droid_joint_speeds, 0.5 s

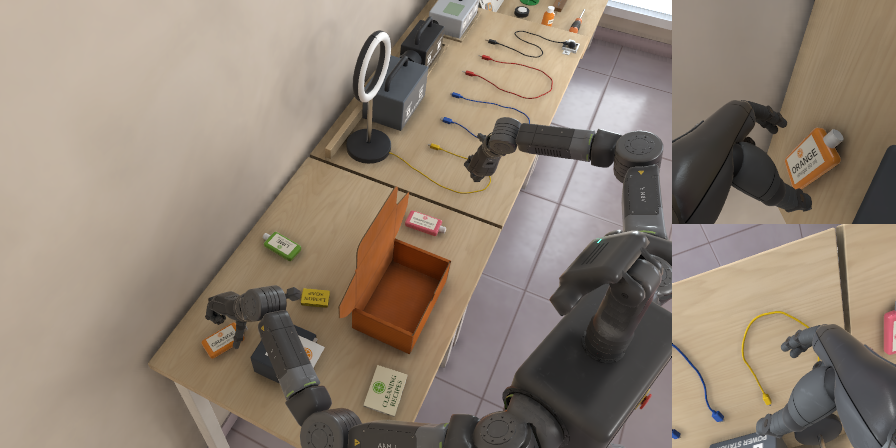R joints 103 62 -114 81 77 -58 -114, 585 -506 106, 72 -51 -47, -31 38 -87, 88, tips 15 -5 124, 23 98 126, 6 98 126, -10 40 66, -22 39 59. L joints 61 29 -44 64 23 -67 6, 687 334 58, 6 41 -91, -99 15 0, 87, tips 15 4 125, 23 -98 126, 6 -98 126, -10 -40 66, -21 -39 59. Torso joints 265. Base. Camera -17 638 1347, 45 -43 -78, -71 -71 -1

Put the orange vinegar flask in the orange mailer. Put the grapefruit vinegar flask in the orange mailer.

[-0.12, -0.14, 0.32, -0.11, 1.00, -0.23, 0.22, 0.08, 0.000, 0.000, 0.000, 0.000, 0.000, 0.000, 0.000, 0.000, 0.000, 0.000, 0.000, 0.000, 0.000, 0.000, 0.000, 0.00, 0.00, 0.00, 0.00, 0.00, 0.00, 0.00, 0.09, 0.000, 0.000, 0.000, 0.000, 0.000, 0.000, 0.000, 0.000, 0.000, 0.000, 0.000, 0.000, 0.000, 0.000, 0.000, 0.001, 0.000, 0.000, 0.000]
